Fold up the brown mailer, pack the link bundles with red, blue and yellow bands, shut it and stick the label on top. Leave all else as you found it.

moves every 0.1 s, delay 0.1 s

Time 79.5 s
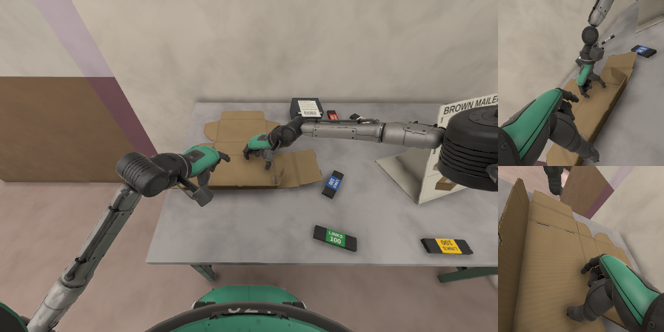C551 R508631358500600500418500557048t514504624i515588624m506544575r490540566l478539560e584547295 L477604324510598518452521415071t515512623i515395623m506457574r490460566l479461560e413598235 E500546

Ri500499500
hold
hold
hold
hold
Rt498504500i501500500
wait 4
L491503503500503500500t501494501i500508502
L481505505500506500500t501488501i500514502
L475507506500508500500t500486500i500517496
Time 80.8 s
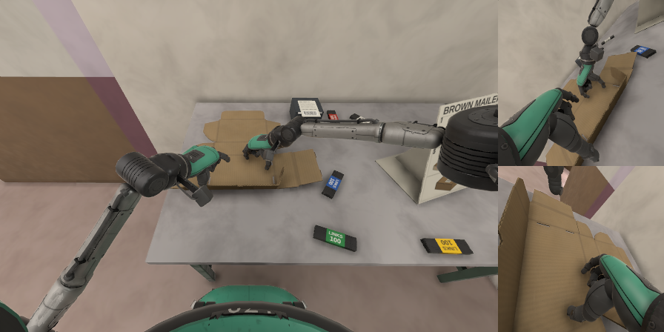C551 R508631358500600500418500557048t514504624i515589624m506544575r490540566l478539560e583547295 L476604324511598518451521415069t515510623i515397624m506457574r490460566l478461560e412598234 E500546

L475508506500508500500t500488496i500513492
L475507506500508500500t499489489i500511484
L475507506499508500500t500490485i500503492
L475507506499508500500t500495491i500502494
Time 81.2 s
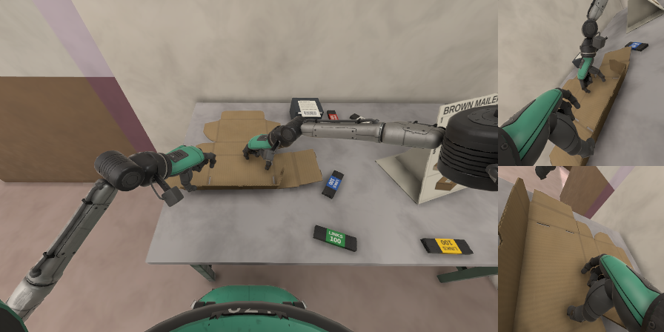C551 R508631358500600500418500557048t513504624i515589624m506544575r490540566l478539560e584547295 L465606326513598517441521422037t515490617i515420613m506457574r490460566l478461560e401591232 E500546

L476507506500508500500t500498498i500502498
L480509505500506501500t500495501i501507497m500500498r500500498l500499498
Rt498504500i501500501 L486512504500504500500t500499499i500501500m500499500r501500500l501500500
Rt498505500 L493516502500503500500t500496498i500502500m500500499r500500499l501500499
